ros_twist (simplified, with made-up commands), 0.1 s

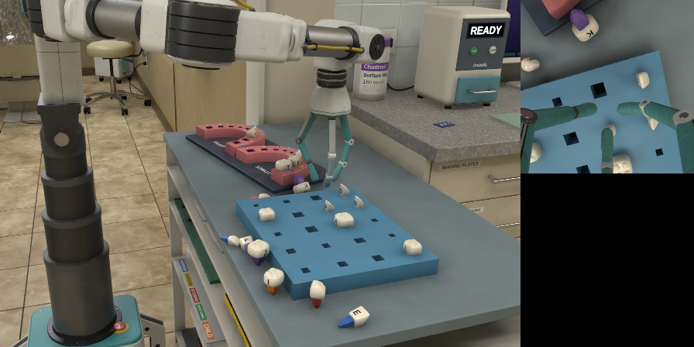R 537 -345 89, 0 0 -100, 70 -72 0, 30, tips 0 -21 200, 18 11 199, -18 11 200. Base. Camera 66 -1328 527, 29 88 -37, 95 -31 2

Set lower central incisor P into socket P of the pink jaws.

twist: {linear: {x: -0.024, y: -0.081, z: -0.022}, angular: {x: -0.09, y: -0.02, z: 0.39}}
gripper: {position: 0.030}
thumb: {thumb_x: 0.000, thumb_y: 0.000, thumb_z: 0.000}
index: {index_x: 0.000, index_y: 0.000, index_z: 0.000}
middle: {middle_x: 0.000, middle_y: 0.000, middle_z: 0.000}
cmd_vel: {linear: {x: 0.000, y: 0.000}, angular: {z: 0.00}}
